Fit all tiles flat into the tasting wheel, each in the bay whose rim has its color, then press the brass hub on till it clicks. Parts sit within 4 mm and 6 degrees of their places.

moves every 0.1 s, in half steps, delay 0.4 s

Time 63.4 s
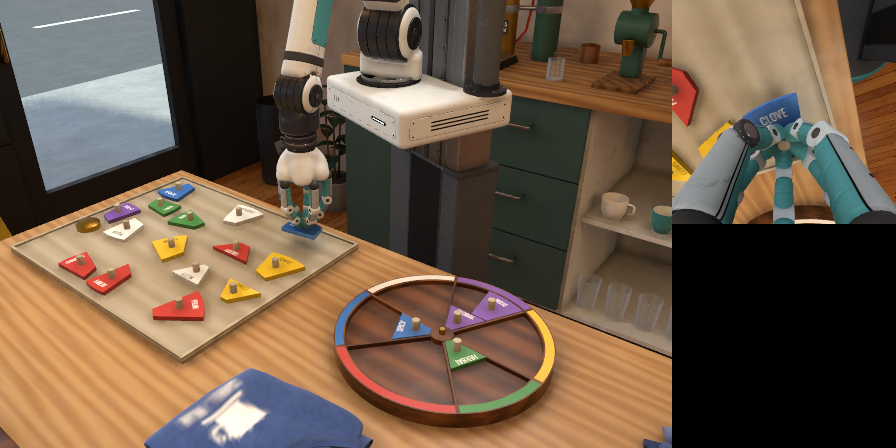C528 R483641516500600499590500456008t500488646i511496647m507510647r493509647l489496647e508489558

R551498405500496498500t500511494i484506490m491486490r510486490l515505490
R551500405t500512493i482506489m490485489r511485489l517506489
R551500405498498500500i481506488m489485489r512485488l517506489
R551500407498498500500
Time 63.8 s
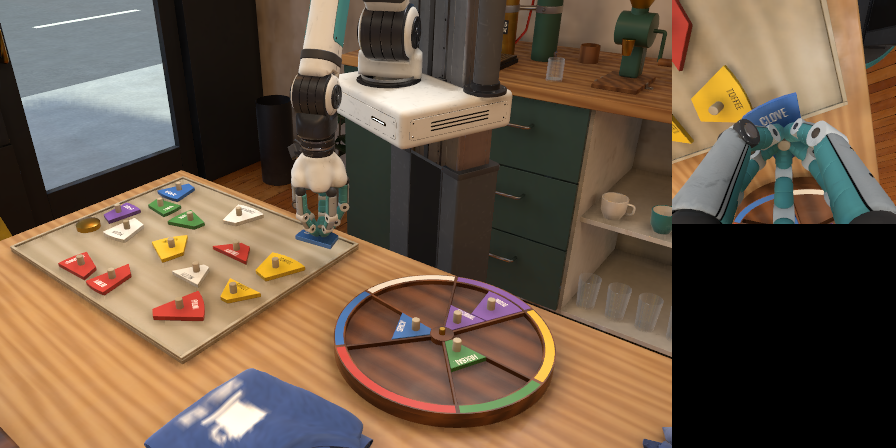C528 R492638499499600500590501457008t500488646i511496647m507510647r493509647l489496647e512490552

R549502408498496500500
R546506414
R537510431
R528514450
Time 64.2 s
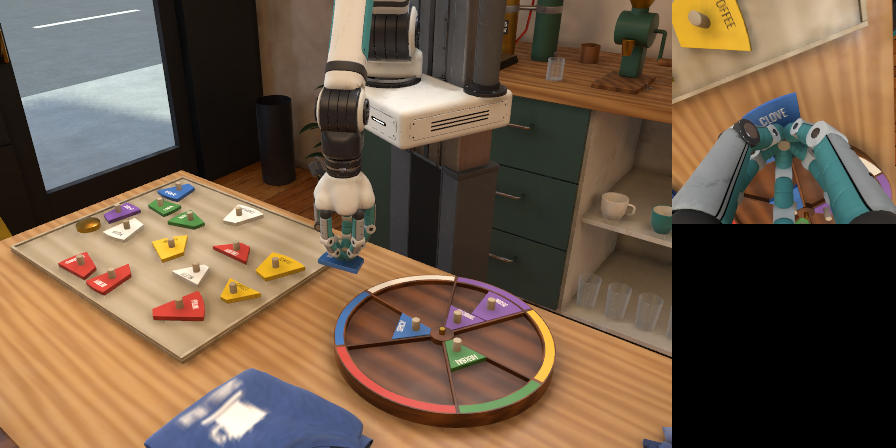C528 R503638477500600501591501459007t500488646i511496647m507509647r493509647l489496646e517497541

R517518470498498500500
R508520487
R502516498
R502510502
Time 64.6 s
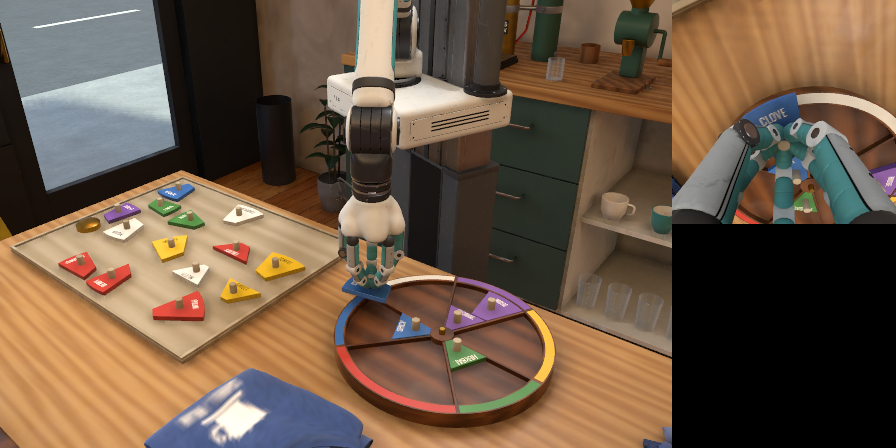C528 R512640458500600501592501461007t500488646i511496647m507509647r493509647l489496646e521505530

hold
hold
hold
R502500502503504507500
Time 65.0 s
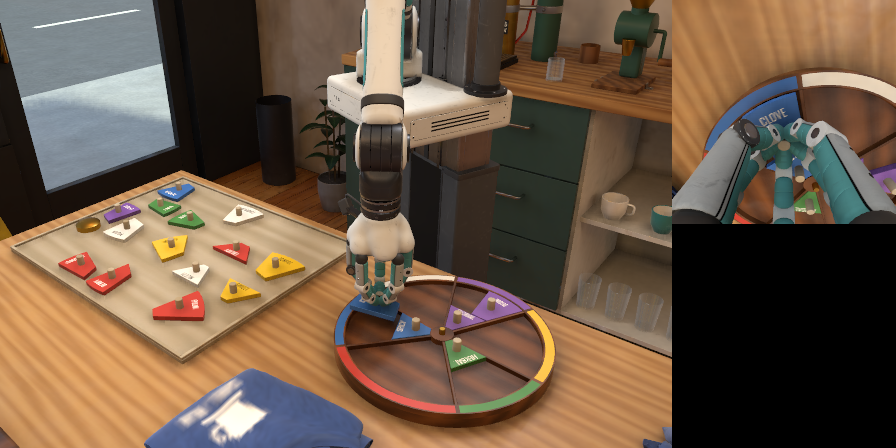C528 R515644454500600500592500462007t500488646i511496647m507509647r493509647l489496646e522509526

R504502501508506511500
R506504499510504516500
R506506499510502516500
R506504499507500509500
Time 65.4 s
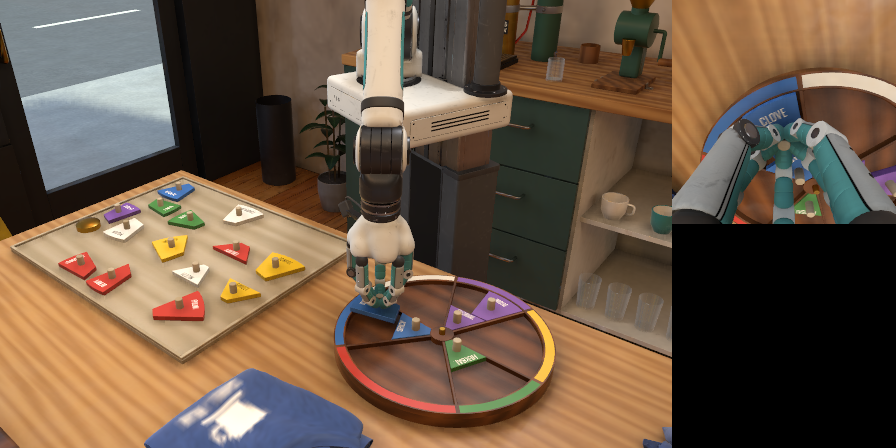C528 R515645454499600500592501461007t500488646i511496647m507509647r493509647l489496646e522510526

R506502499502500502500
R502502502495500493500
R497504506490500486500
R495504509490500486500t500513492i482507488l518505488
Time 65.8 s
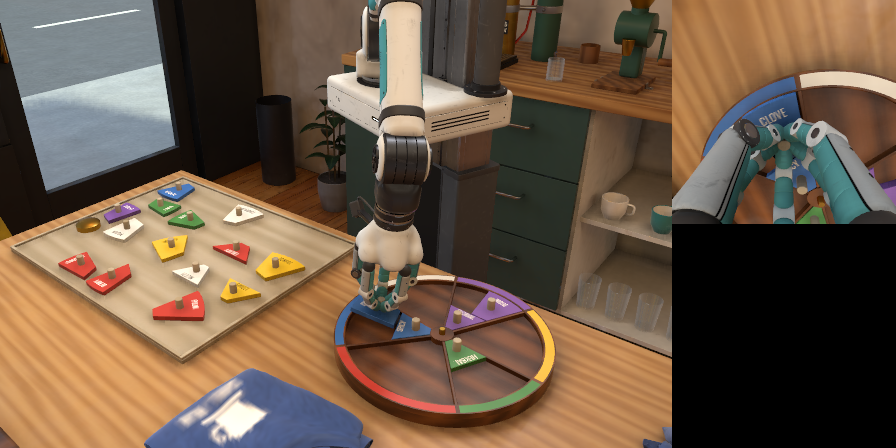C528 R516646453489599508590513459007t500488646i511496647m507509647r493509647l489496646e525513523

R496504510492500489500
R499502506493500491500
R499502504
hold
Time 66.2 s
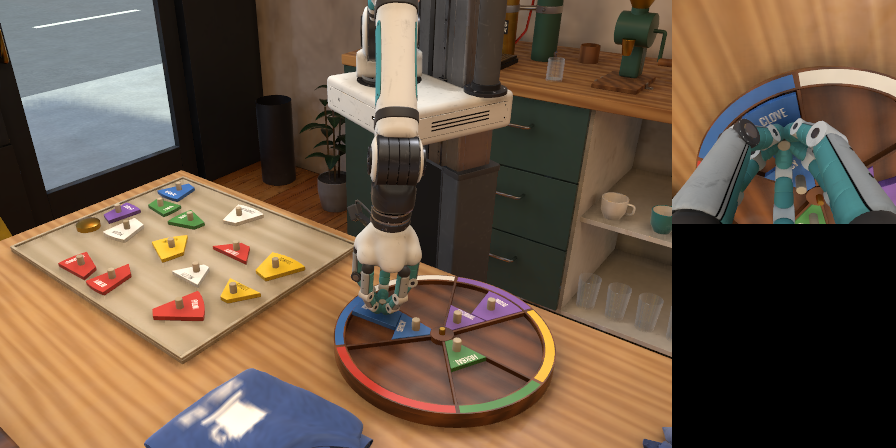C528 R516647453495600504591506459007t500488646i511496647m507509647r493509647l489496646e524513523

hold
Rt500509495i486505492m492488492r509488492l513504492
Rt500503498i495502497m497496497r503496497l505501497
Rt500499500i501500500m500501500r500501500l499500500
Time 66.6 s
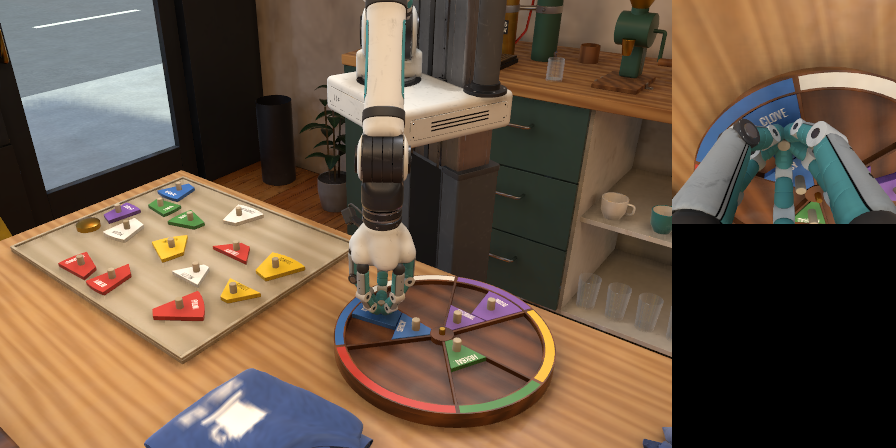C528 R516648454500600500591500459008t500488646i512496647m507510647r493510647l488496647e522511525

hold
Rt500499500i501500500m500501500r500501500
Rm501500500l499500500
Rt500497499i502499499m502502499r498502499l498499499
Ri503499499l497499499
hold
Rr499502500l499500500
R502496502t500500501l500500501
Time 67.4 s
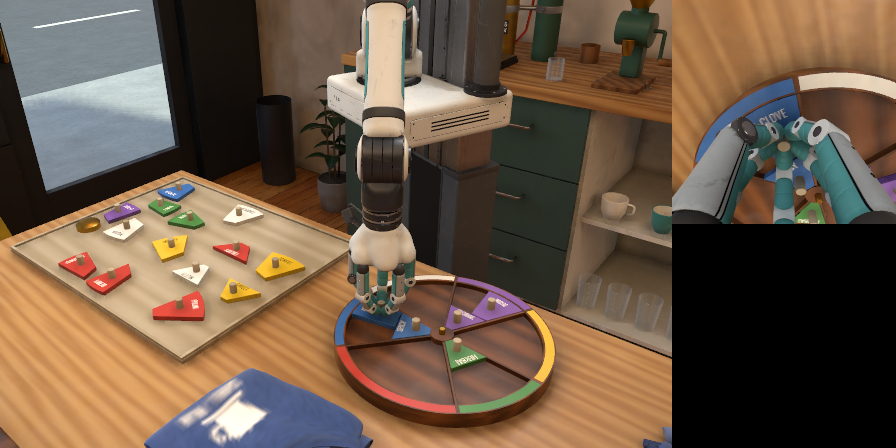C528 R516648454500600500591500459012t500486647i513496647m508511647r492511647l487496647e522512524

R502486502l500500501
R499476504
R495466505
R489462506t500498500i502499500m501502500r499501500l498499500
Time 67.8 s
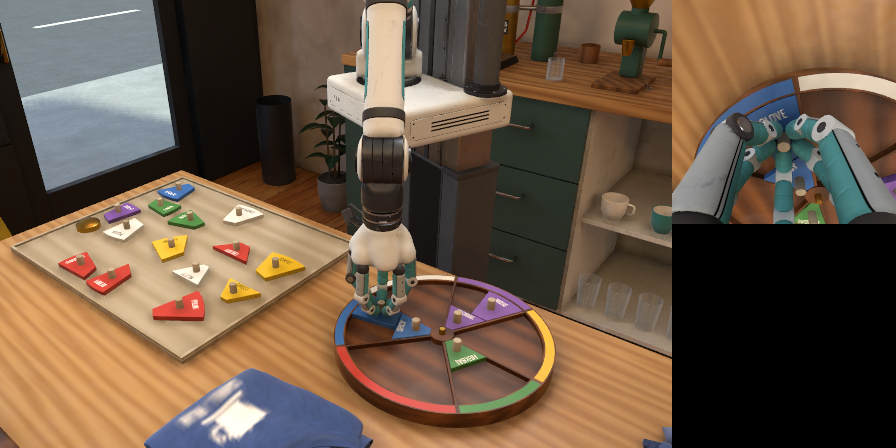C528 R516648454500600500591500459016t500484646i516495646m510513646r490513646l485495646e522512524

R472464514500498500500t500496500i504499500m502504500r498503500l496499500
R452472523t500496500
R428482535500498500500
R408488542500496500500
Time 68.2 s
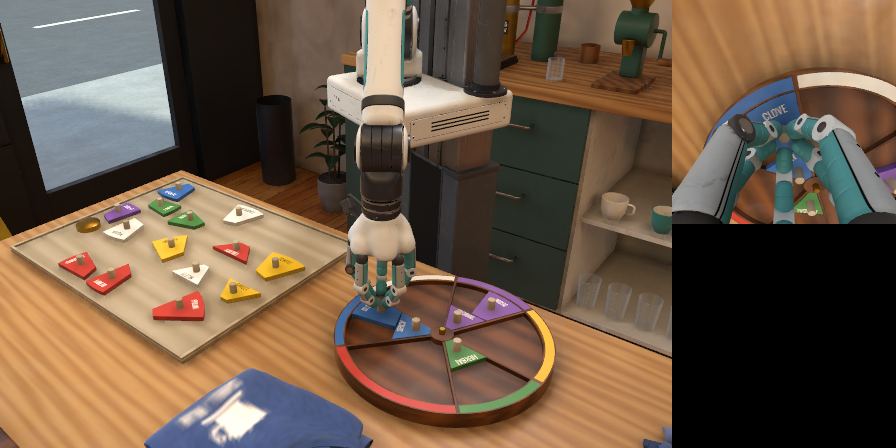C528 R515643454500600500591500459017t500484647i516495646m510513646r490514646l484495647e522509527

R395494548500496500500
R393496550500496500500
R393498552500496500500
R391498550500496502500
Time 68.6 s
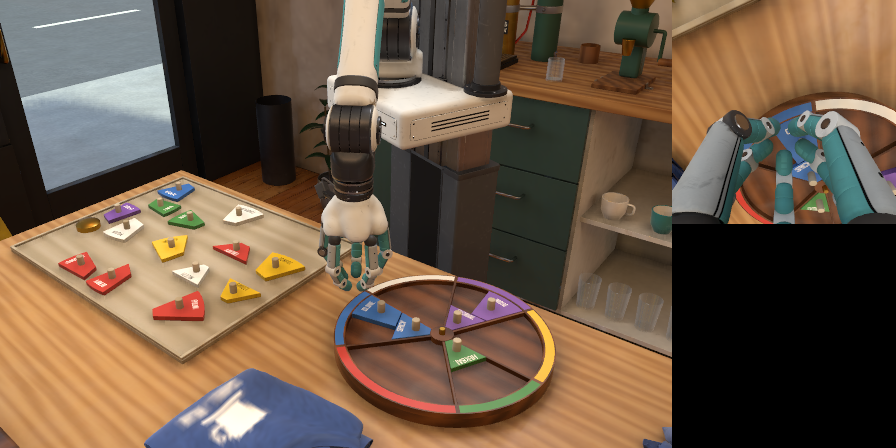C528 R502638460500600500592500460024t500480647i519494646m512517646r488516646l481494647e517505531

R391498550502496502500
R393500550502496502500
R393502550500496502500
R393502550500496500500
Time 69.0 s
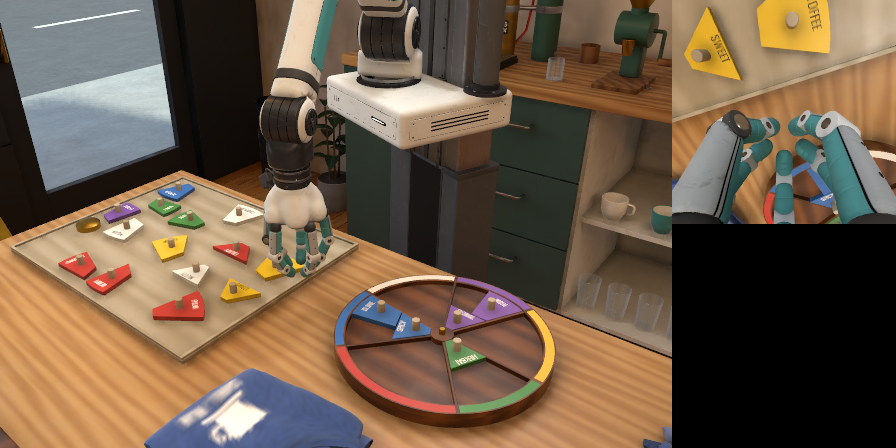C528 R479638470501600500593499463025t500480647i520494646m512517646r488517646l481494647e507502537

R395504550500496500500
R402508547500496502500
R421512538
R441512527500498502500
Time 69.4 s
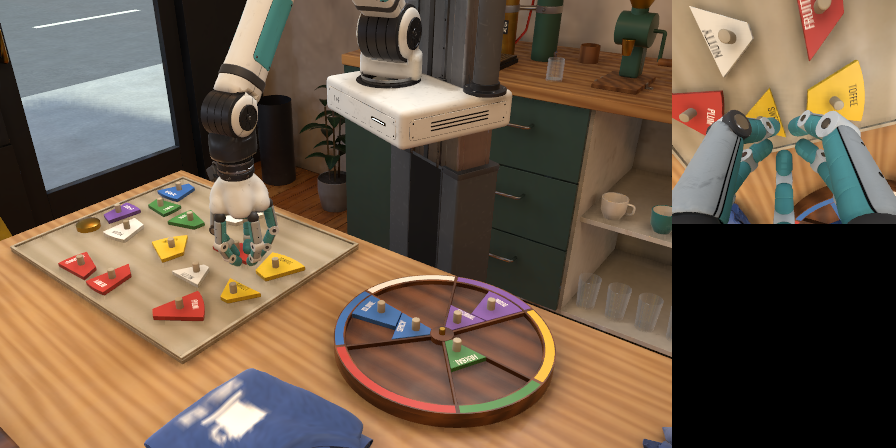C528 R455638481500600500594500466025t500480647i520494646m512517646r488517646l481494647e496503541

R465508517
R484504510
R497502506
hold
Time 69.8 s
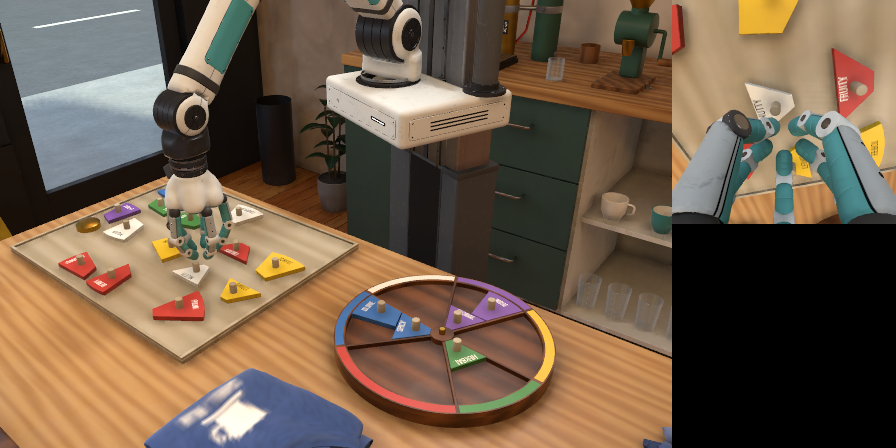C528 R435641490501600500595499468025t500480647i520494646m512517646r488517646l481494647e485507545

hold
hold
R502506502
R502514502
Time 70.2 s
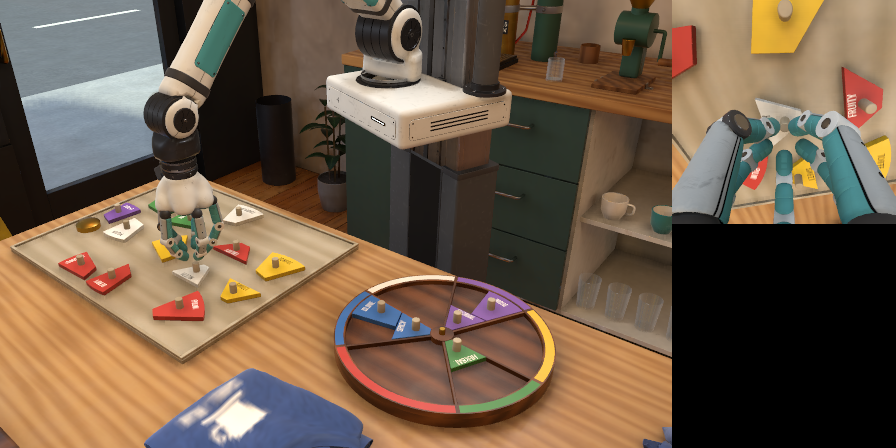C528 R432642491500600500595500469025t500480647i520494646m512517646r488517646l481494647e482509545

R500522502
R499526504
R501524504
R502518502500500500500
R502510502
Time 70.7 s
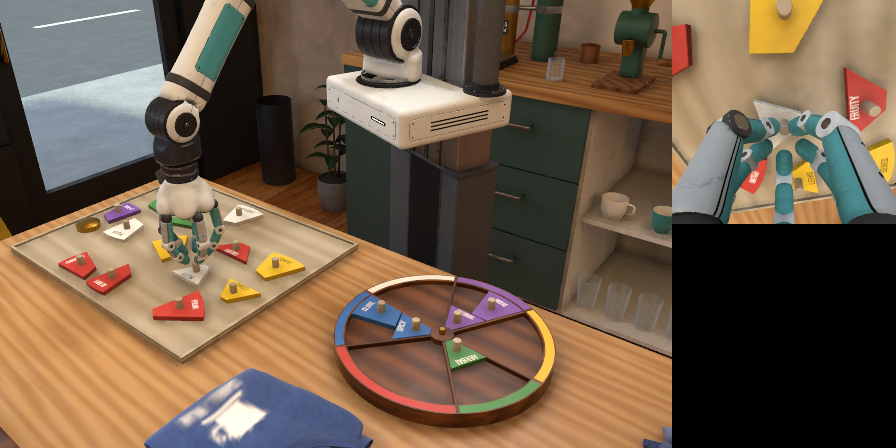C528 R432644491500600500595500469025t500480647i520494646m512517646r488517646l481494647e482509544

R500504502t500502500i499500500m500499500r501499500l502501500
Rt500505500i496501500m498496500r502496500l505502500
Rt500505500
Rt500505500i496501500r503496500l505502500
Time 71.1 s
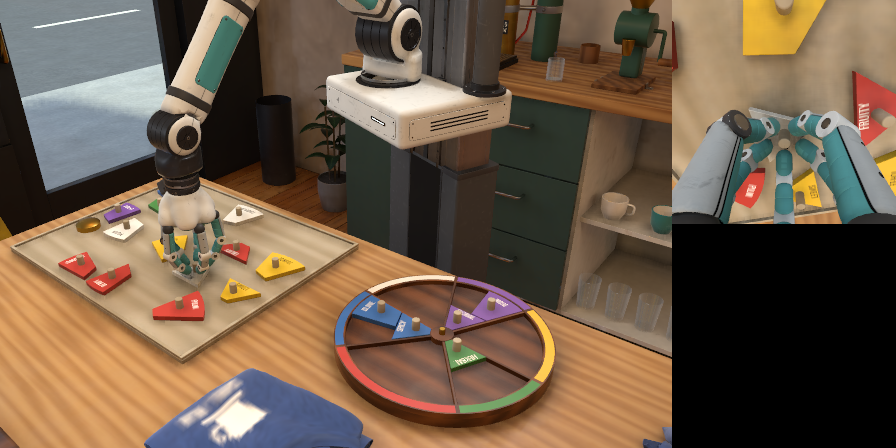C528 R432650491500600500595500469025t500480647i520494646m512517646r488517646l481494647e480512543

Rt500505500i496501500m497496500r503496500l506502500
Rt500505500i496501500r503496500l505501500
Rt500505500i495501500m497497500r503496500l506502499
Rt500501500i495502500m499500500r503495500l506502499
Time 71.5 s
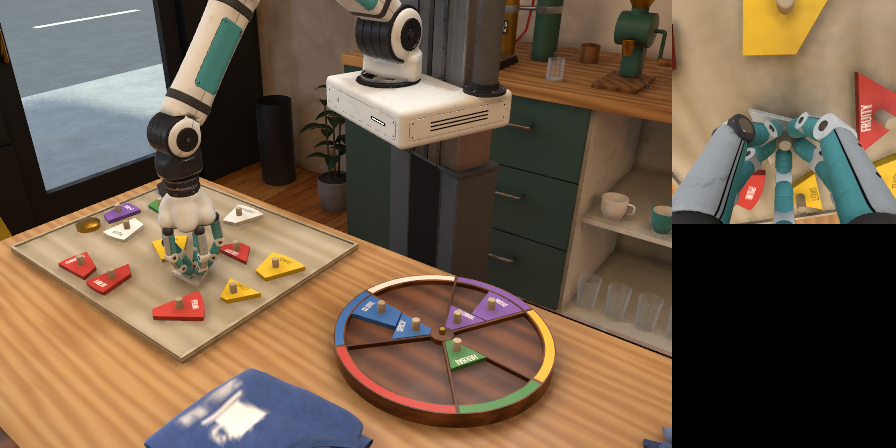C528 R432650491500600500595500469018t500484647i517495646m510514646r490514647l484495647e480513542

Rt500500499i495502500r500500499l502500499
Rt500506496i494502496m495494496r505493495l508502495
Rt500511494i487504491m491488492r509488491l514504491
Rt500515492i482506487m488483488r512483487l520506487
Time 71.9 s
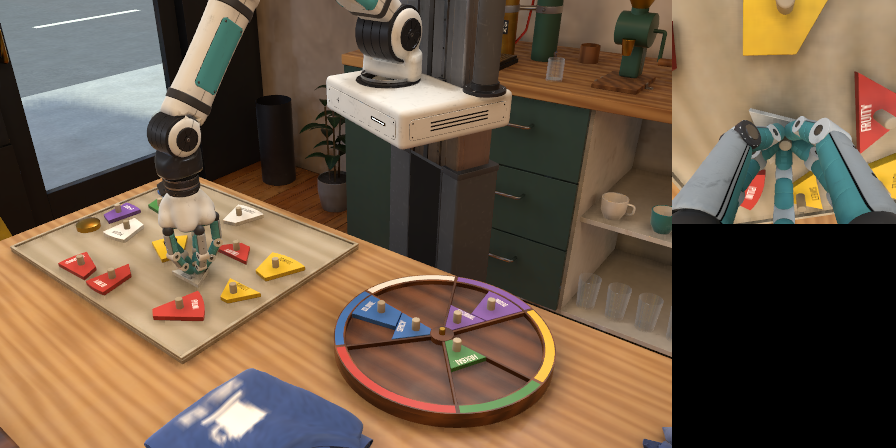C528 R432650491500600500595500469011t500488648i513496647m509512647r492511648l488497648e480513542

R502496502
R502484502t500513493l518506488
R502470502
R506460501500502500500
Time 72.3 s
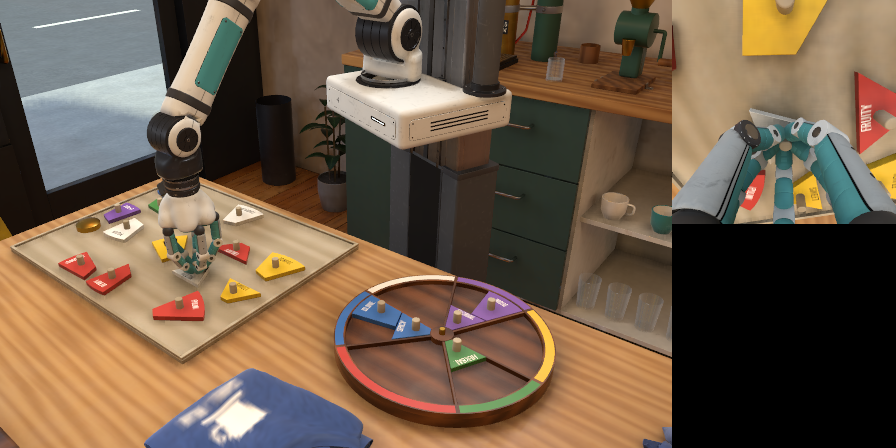C528 R432650491500600500595500469008t500490646i512496646m508511646r493510647l490497647e480513542

R512456498500506500500
R532460491500518500500
R554468480500534500500
R582478470500550500500
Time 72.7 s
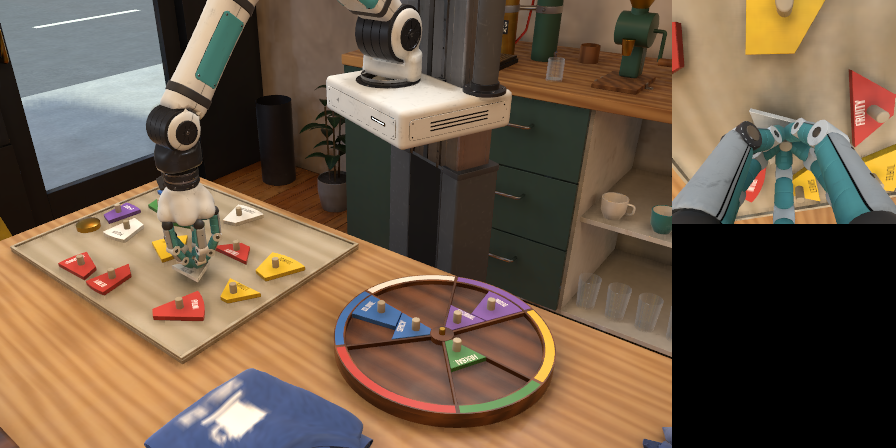C528 R432646491500600500595500469008t500490646i512496646m508511646r493510647l490497647e481511543

R601486463500560500500
R612492457500568500500
R616496455500572500500
R620500456500574498500i483505488l517507488
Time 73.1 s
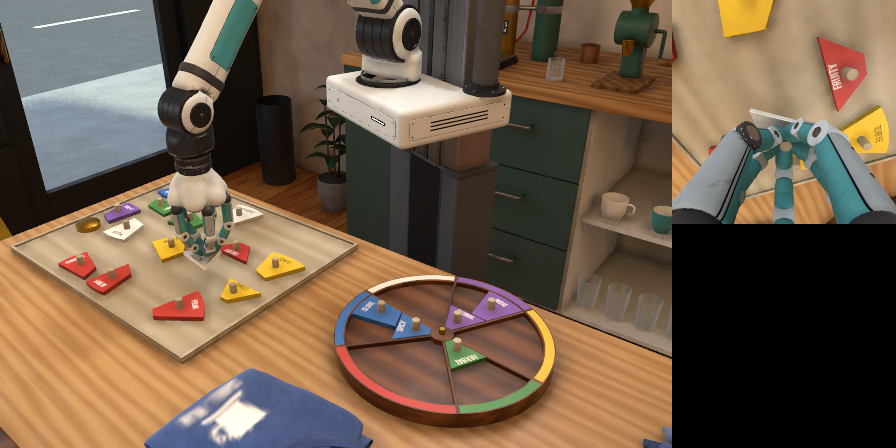C528 R441639488500600500587500451008t500490647i512496646m508511646r493510647l490497647e487506545

R620498456498574498500
R619498454498574500500
R619498454498574500500
R618498456500574498500
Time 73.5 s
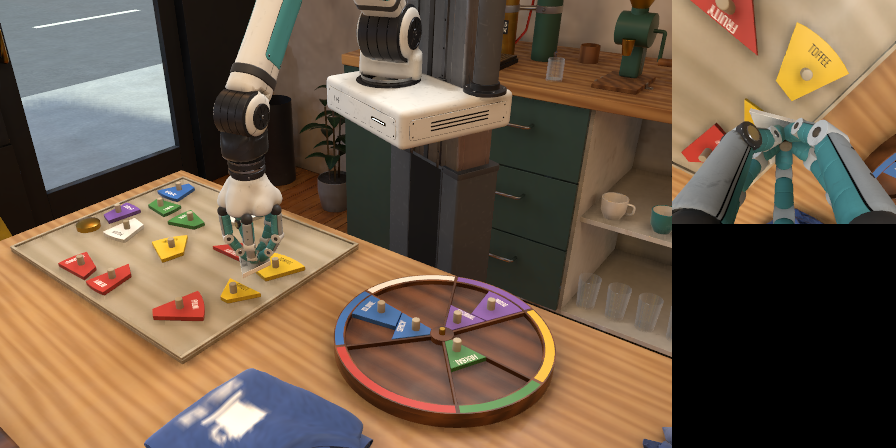C528 R465638478499600501552501415008t500490647i512496646m508511646r493510647l490497647e498502541

R618498456500574498500
R619498454498574500500
R618500456498574500500
R614502457498570498500
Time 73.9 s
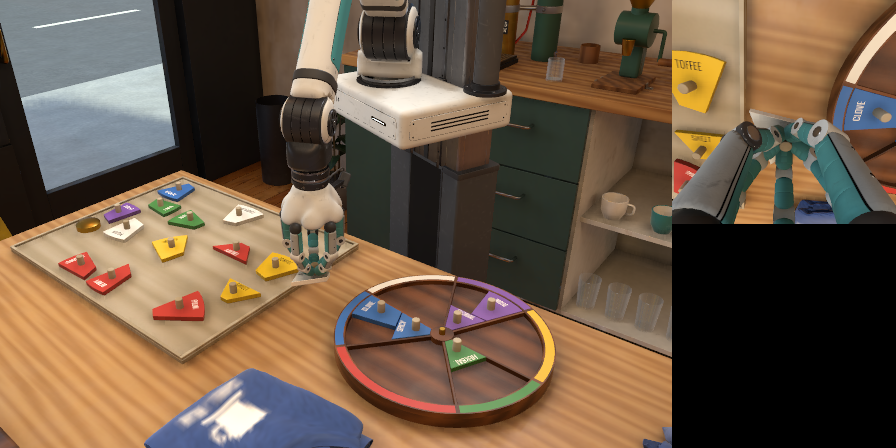C528 R491638467499600500499500400008t500490646i511496646m508511646r493510647l490497647e510502536

R605506460498566498500
R586510467500556498500
R565514476498542500500
R539518486498524500500
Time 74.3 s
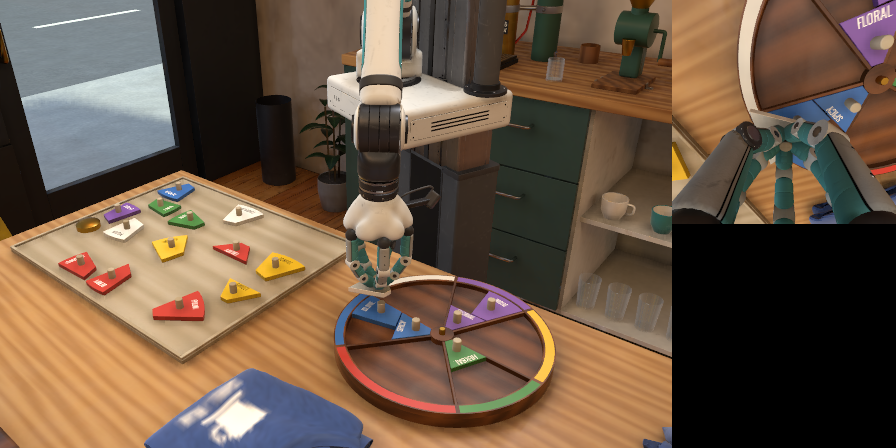C528 R517638457499600500446500416008t500490646i511496646m508511646r493510647l490497647e522504531

R519520497500512498500
R506516499
R500512502498500500500
hold
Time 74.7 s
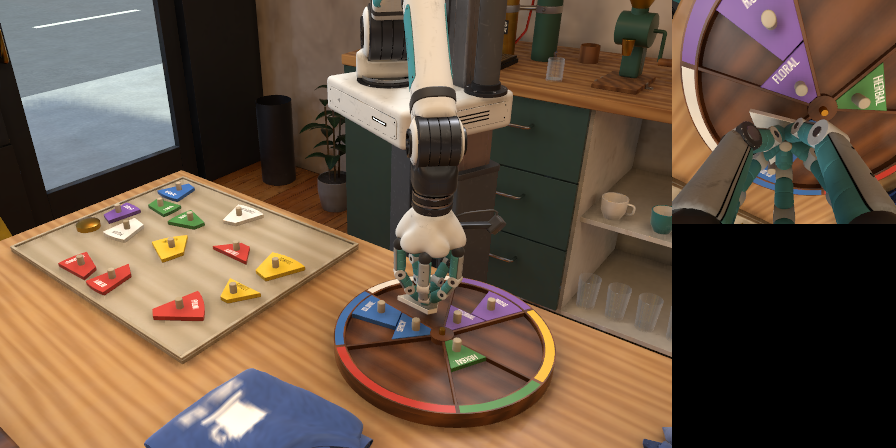C528 R534641450499600500419500441008t500490646i511496646m508511646r493510647l490497647e531509526

hold
hold
Rt500512493l517508489
hold
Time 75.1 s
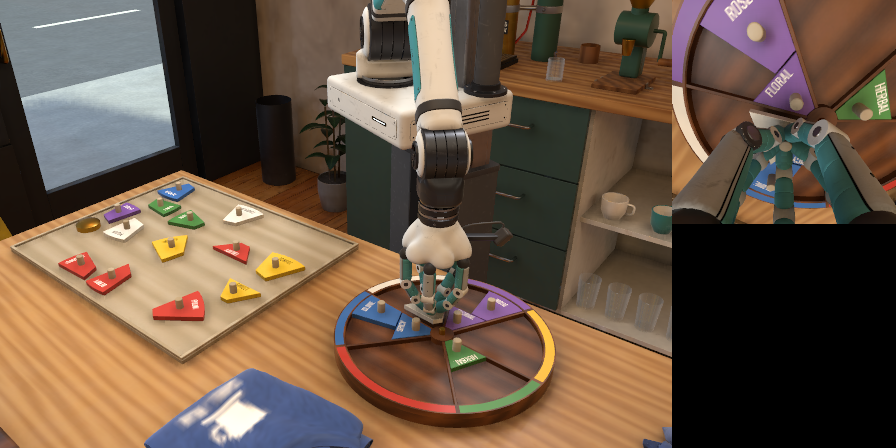C528 R536645449500600500418500443008t500490646i511496646m508511646r493510647l490497647e532512524

hold
hold
hold
hold
R499502504
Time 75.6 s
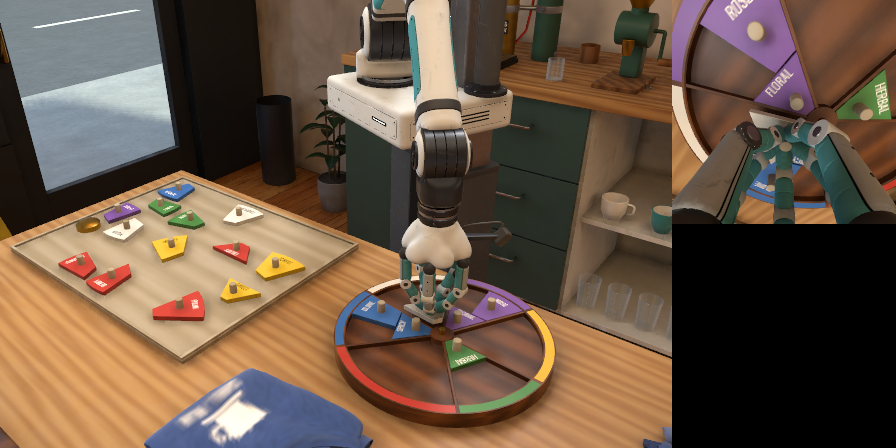C528 R536645449500600500418500443008t500490646i511496646m508511646r493510647l490497647e532512524

R499506506500502500500
R501510506
R502510502
R500508500
R500506498
R500504498
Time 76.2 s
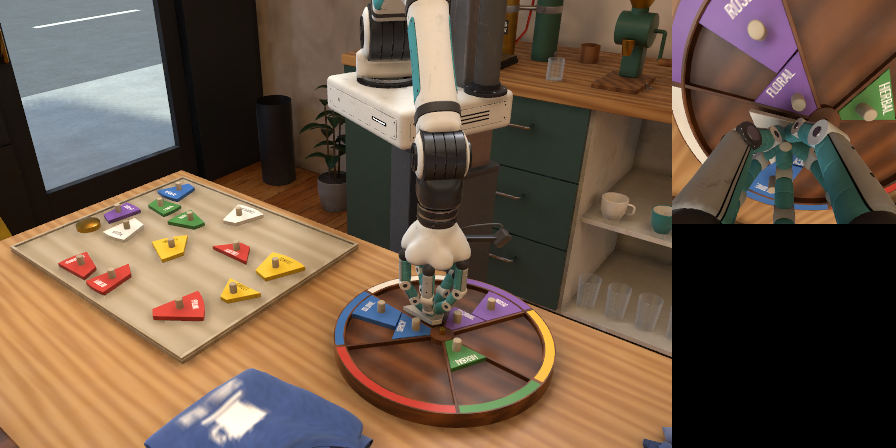C528 R536646450500600500417500444008t500490646i511496646m508511646r493510647l490497647e532512524

R502502498
hold
hold
hold
